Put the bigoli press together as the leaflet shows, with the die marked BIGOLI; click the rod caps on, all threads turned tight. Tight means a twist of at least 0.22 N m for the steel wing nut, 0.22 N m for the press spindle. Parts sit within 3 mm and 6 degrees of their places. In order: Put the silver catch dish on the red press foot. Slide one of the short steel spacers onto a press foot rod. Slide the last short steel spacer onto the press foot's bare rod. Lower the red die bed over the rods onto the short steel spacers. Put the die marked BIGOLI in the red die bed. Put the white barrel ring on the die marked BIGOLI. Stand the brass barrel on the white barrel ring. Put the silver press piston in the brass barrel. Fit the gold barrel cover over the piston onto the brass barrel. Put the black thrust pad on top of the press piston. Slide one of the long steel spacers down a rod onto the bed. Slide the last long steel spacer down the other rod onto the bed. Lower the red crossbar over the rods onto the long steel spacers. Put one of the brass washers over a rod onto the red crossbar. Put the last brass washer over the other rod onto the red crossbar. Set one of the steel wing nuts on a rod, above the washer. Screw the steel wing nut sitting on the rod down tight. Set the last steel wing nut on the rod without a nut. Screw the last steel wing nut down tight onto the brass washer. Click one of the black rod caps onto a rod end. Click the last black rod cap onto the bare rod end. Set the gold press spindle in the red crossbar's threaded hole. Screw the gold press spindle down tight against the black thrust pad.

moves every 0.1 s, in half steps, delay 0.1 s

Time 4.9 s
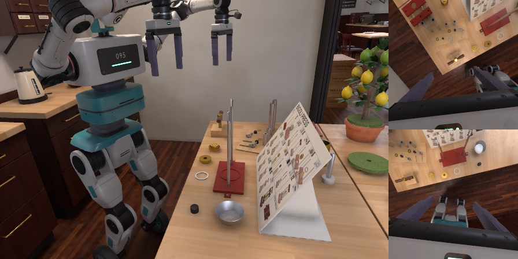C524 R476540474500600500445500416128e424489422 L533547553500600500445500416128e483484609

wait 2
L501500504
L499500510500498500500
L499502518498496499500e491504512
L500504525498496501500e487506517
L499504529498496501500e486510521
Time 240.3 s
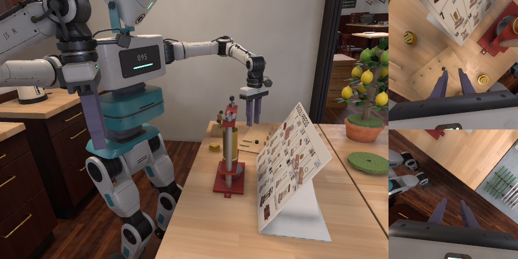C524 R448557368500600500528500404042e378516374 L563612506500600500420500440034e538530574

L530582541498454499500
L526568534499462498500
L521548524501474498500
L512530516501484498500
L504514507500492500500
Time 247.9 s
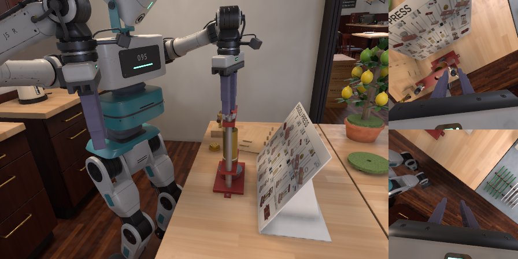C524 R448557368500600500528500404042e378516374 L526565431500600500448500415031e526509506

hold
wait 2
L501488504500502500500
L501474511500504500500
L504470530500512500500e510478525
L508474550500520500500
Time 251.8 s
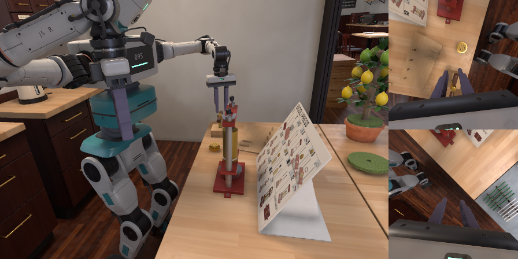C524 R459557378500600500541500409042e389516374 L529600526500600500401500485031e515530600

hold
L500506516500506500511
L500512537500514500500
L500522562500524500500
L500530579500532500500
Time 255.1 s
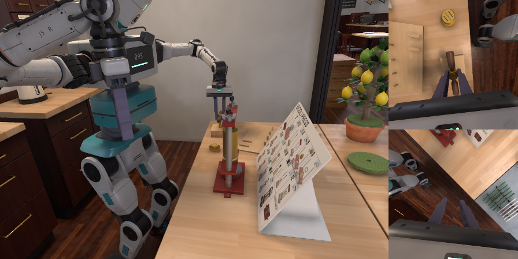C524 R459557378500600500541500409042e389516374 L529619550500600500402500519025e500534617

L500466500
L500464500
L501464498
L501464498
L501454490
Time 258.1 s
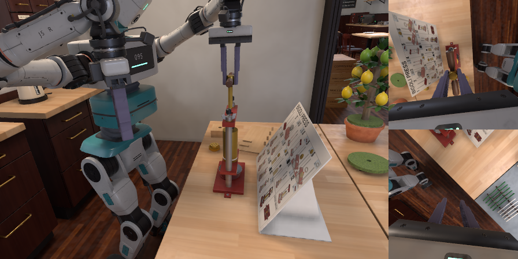C524 R459557378500600500541500409042e389516374 L530548448500600500402500519025e508499518

hold
hold
L501508502
L501516502
L501516502
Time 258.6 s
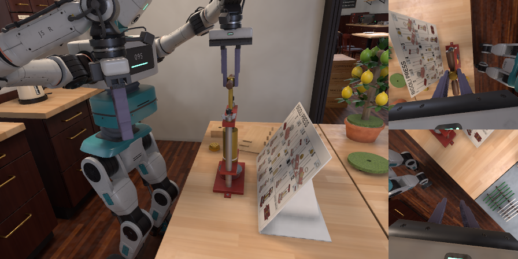C524 R459557378500600500541500409042e389516374 L530550449500600500402500518025e509500519

L500510500
L498510499
L500508500
L500504500
L500502500500508500500
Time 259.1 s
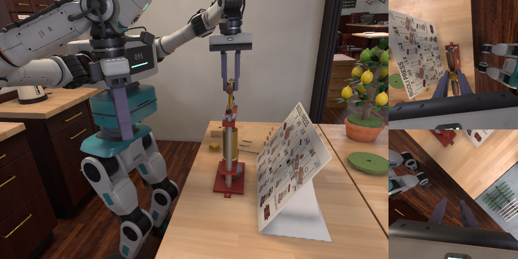C524 R459557378500600500541500409042e389516374 L530553449500600500402500519025e511502520

L500502500500546500500
L500502500500588500500e502504501
L500502500500606500500
L500500500500608500500
L500500500500610500500e502502501
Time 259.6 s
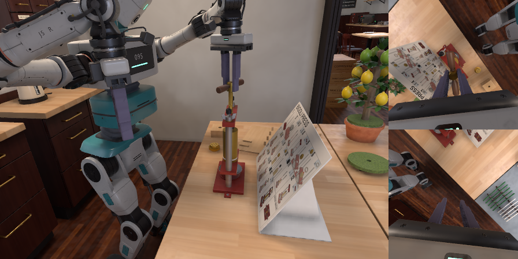C524 R459557378500600500541500409042e389516374 L530553449500600500433500574025e511503520

L500500500500602500500
L500500500500562500500
L500498500500522500500
hold
hold
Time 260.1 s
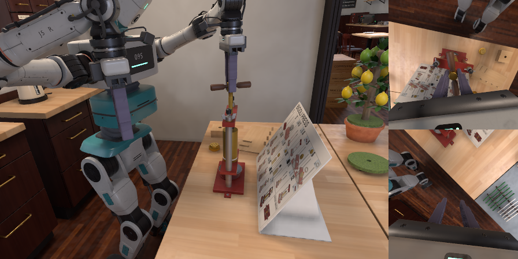C524 R459557378500600500541500409042e389516374 L530553449500600500486500599025e511504520

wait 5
L498500499500500500540
L498500499500500500540
L498500499500500500540
L500500500500500500540
L500500500500500500540
L499500502500500500540
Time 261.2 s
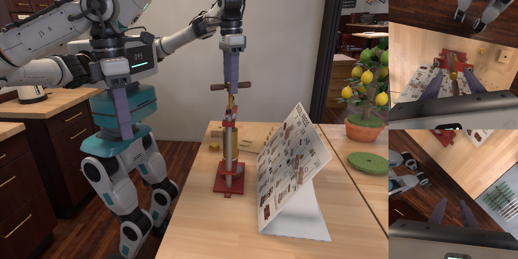C524 R459557378500600500541500409042e389516374 L530553449500600500486500599065e511504520

L499500502500500500540
L500500500500500500519
hold
hold
L499498512
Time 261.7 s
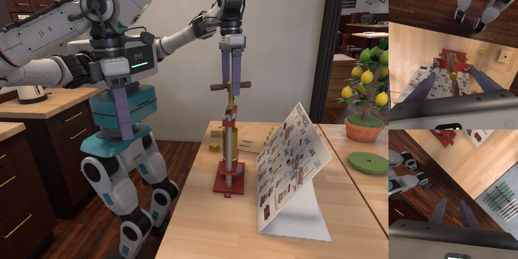C524 R459557378500600500541500409042e389516374 L530553449500600500487500599112e512504520

L497494534
L478492544500496500500
L445494535500492500500
L434498532502490501500e512488540
L447500544501490502500e514488547
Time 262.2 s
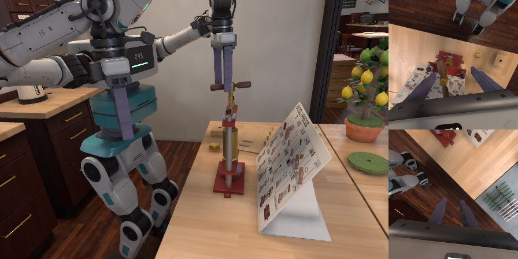C524 R459557378500600500541500409042e389516374 L522552457501600499483501599112e516503529

L477502556501490502500
L504502563501490502500
L531502554501488502500
L556502538501488502500
L569504514502488501500
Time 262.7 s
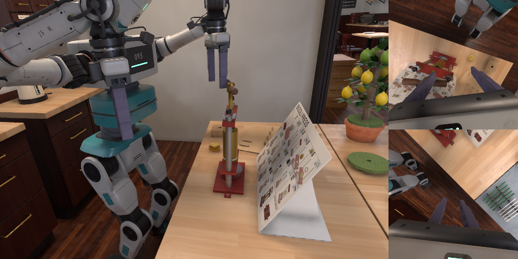C524 R459557378500600500541500409042e389516374 L521552471500600499473501596112e521502543

L569504489502488499500
L548504461501490498500e488498453
L522502440500490500500e479496439
L491502431501488498500e474496433
L462502434499488498500e476496444
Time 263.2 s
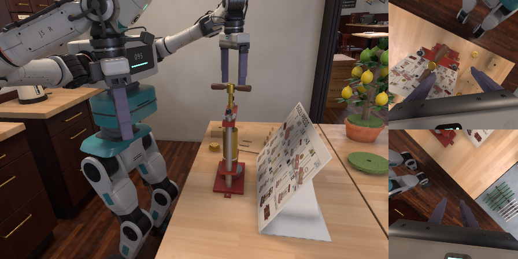C524 R459557378500600500541500409042e389516374 L533553463499600500463499593111e519503536

L439504451499490498500e483494464
L425502472498490499500e491492487
L424502498500490500500
L435502526500490500500
L459502547499490502500
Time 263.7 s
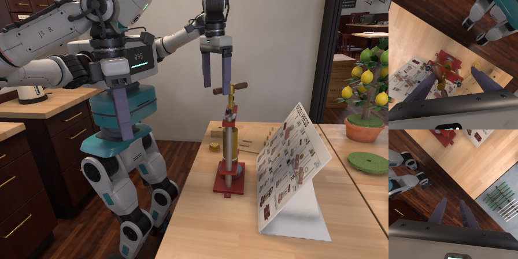C524 R459557378500600500541500409042e389516374 L516554455501600500453500588112e515502528

L486502562499490502500
L517500562499490502500
L544502553501490502500e515502552
L562504531501488502500
L568504508502488501500
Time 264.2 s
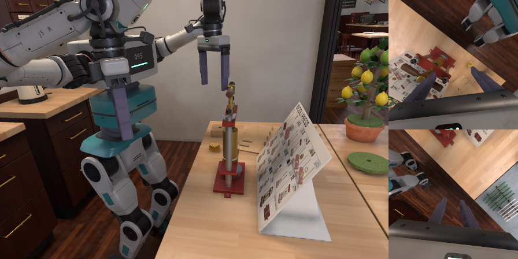C524 R459557378500600500541500409042e389516374 L519554470500600500445500583112e520502543

L558504478502488501500
L538502450500488500500
L514502433501488498500
L484502428501490498500
L455504436499490498500e473492445
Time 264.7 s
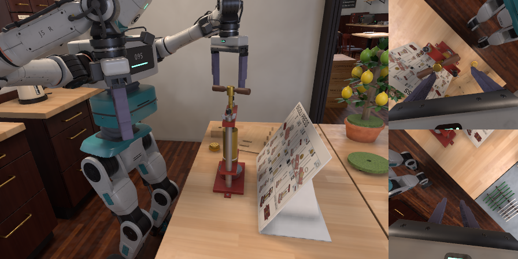C524 R459557378500600500541500409042e389516374 L529555459499600501436499577111e518504533

L434504452498490499500e478488465
L428502477498490499500
L430502506498490499500
L448502534498490499500
L469500556499490502500
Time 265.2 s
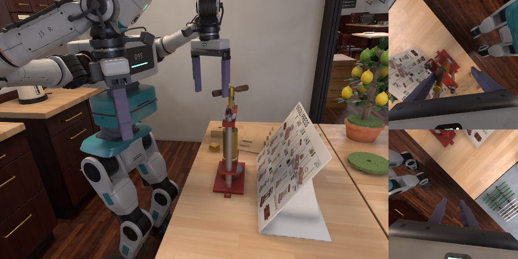C524 R459557378500600500541500409042e389516374 L512556453501600500428500570112e514502526

L498500564501490502500
L529502562502490501500e521500561
L551504549502488501500e515502545
L563504527502488501500e508504525
L562502494500488500500
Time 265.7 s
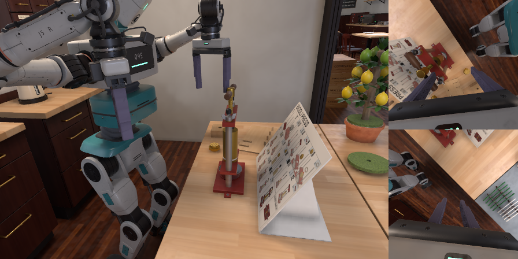C524 R459557378500600500541500409042e389516374 L517557467500600500422500562111e520501541

L551504464500488500500
L532504442500488500500
L507504427501488498500
L476502425501490498500
L449502433499490498500
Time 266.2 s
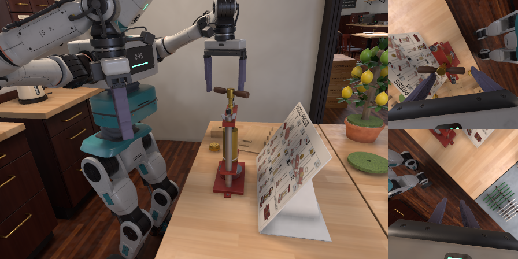C524 R460557378500600500541500409042e389516374 L525557455500600501415499553111e516503530

L435502456498490499500e478490467
L431502486498490499500e491486496
L442502518498490499500e508488525
L453502544499490502500e519490544
L478500560499490502500e526492559
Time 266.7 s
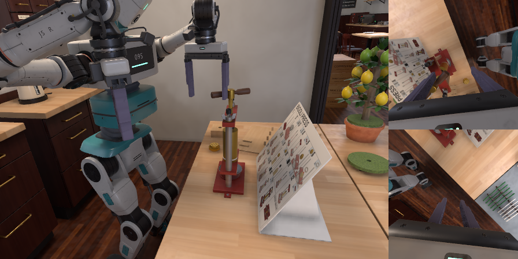C524 R459557378500600500541500409042e389516374 L509558450501600500410501544112e512501523

L509502569500490500500e528496565
L536502559501490502500e524502558
L553502541501488502500
L561502512502488501500
L561504481502488501500
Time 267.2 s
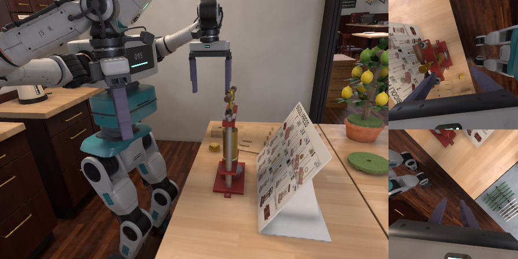C524 R459557378500600500541500409042e389516374 L515559464500600499407500536111e519501538

L547504455502488499500
L528504433501488498500
L509502436499492498500
L501502465499496498500
hold
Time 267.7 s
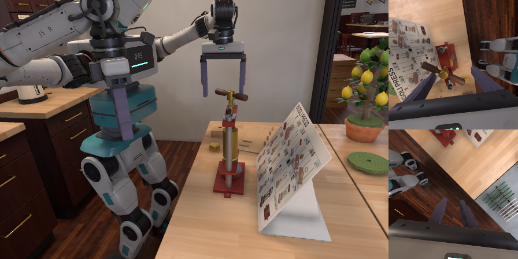C524 R459557377500600500541500409042e389516374 L523559451499600500404499527112e515504525

L500500500
hold
L507500498
L522502494
L529506491
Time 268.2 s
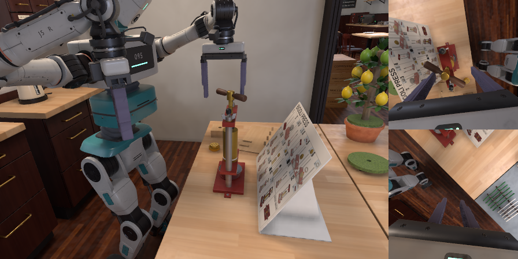C524 R459557378500600500541500409042e389516374 L525559450500600500404500527112e514504524

L527508493
L518506494
L509502498
hold
hold
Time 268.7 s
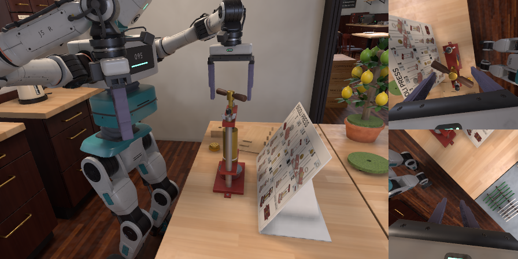C524 R459557378500600500541500409042e389516374 L530561449500600500404500527112e513506521

L500500500500500500460
L500500500500500500460
L500500500500500500460
L500500500500500500460
L500500500500500500460
L502500501500500500460
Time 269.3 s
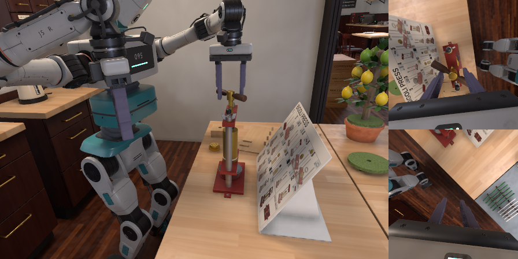C524 R459557378500600500541500409042e389516374 L530561449500600500404500527053e513506521

L502500501500500500460
hold
hold
hold
L500500500500516500500e496494499
L500500500500546500500
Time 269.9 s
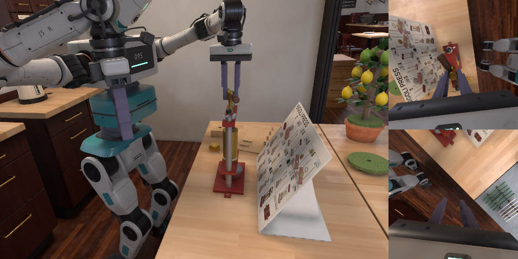C524 R459557378500600500541500409042e389516374 L530561449500600500404500528025e513506521

L500500500500558500500
L500498500500550500500
L500498500500534500500
L500498500500516500500
hold
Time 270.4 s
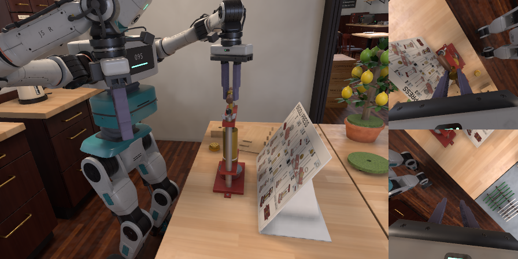C524 R459557378500600500541500409042e389516374 L530561449500600500421500562026e513506521

hold
L500498500500504500515
hold
hold
hold
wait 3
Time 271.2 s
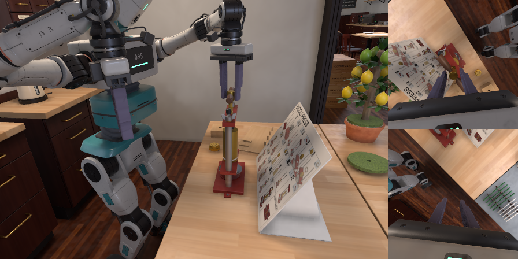C524 R459557378500600500541500409042e389516374 L530560449500600500422500563040e513506521

hold
hold
L500482500
L501462504500498500500
L508452519500496500500
L517454536500498500539
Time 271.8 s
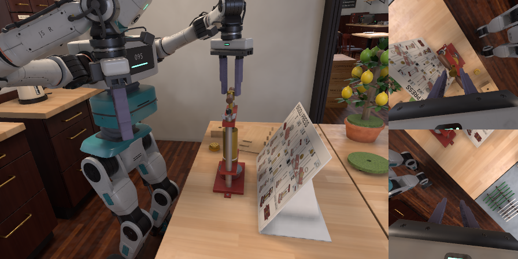C524 R459557378500600500541500409042e389516374 L530555450500600500422500562040e512504521

L528464559e518476550
L536474576e525480569
L539480579e525490571
L535482571e519494561
L525488554
